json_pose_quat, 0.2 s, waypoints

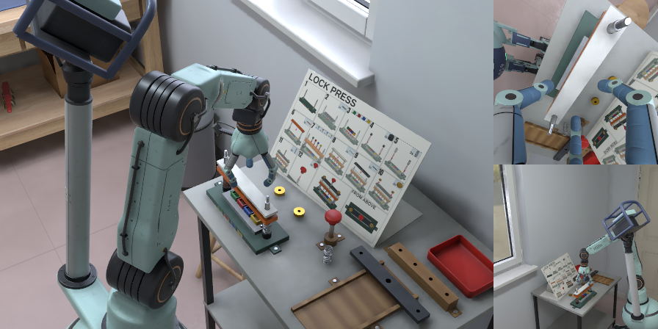R 336 147 951, 0 -1 -100, 100 -8 0, 76, tips 0 -46 146, 40 23 147, -40 23 147. Base. Camera -353 -783 1990, 45 61 -65, 81 -59 0
{"arm": {"position": [0.336, 0.147, 0.951], "rotation": [0.004, 0.736, 0.677, -0.001], "gripper": 0.076, "thumb": [0.000, -0.046, 0.146], "index": [0.040, 0.023, 0.147], "middle": [-0.040, 0.023, 0.147]}, "base": [0.000, 0.000, 0.000]}

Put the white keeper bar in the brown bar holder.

{"arm": {"position": [0.338, 0.158, 0.932], "rotation": [-0.019, 0.736, 0.677, -0.018], "thumb": [0.000, -0.047, 0.146], "middle": [-0.039, 0.023, 0.146]}}
